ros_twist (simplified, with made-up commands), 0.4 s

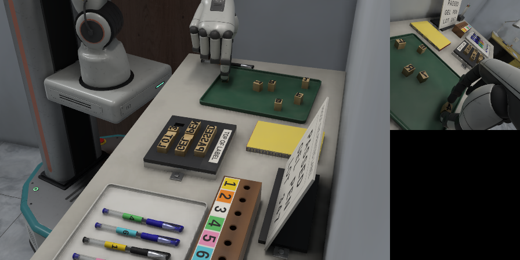R 476 -1 35, 3 -8 -100, 37 -92 8, 7, tips 29 44 177, 30 88 178, 7 57 90, -14 54 83, -30 54 78. Camera 1029 -981 598, -46 70 -55, 84 54 -2

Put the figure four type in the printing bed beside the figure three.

twist: {linear: {x: 0.000, y: 0.000, z: 0.000}, angular: {x: 0.00, y: 0.00, z: 0.00}}
gripper: {position: 0.002}
thumb: {thumb_x: 0.000, thumb_y: 0.007, thumb_z: 0.000}
index: {index_x: 0.000, index_y: -0.012, index_z: -0.002}
middle: {middle_x: 0.000, middle_y: 0.000, middle_z: 0.000}
ring: {ring_x: 0.000, ring_y: 0.000, ring_z: 0.000}
little: {little_x: 0.000, little_y: 0.000, little_z: 0.000}
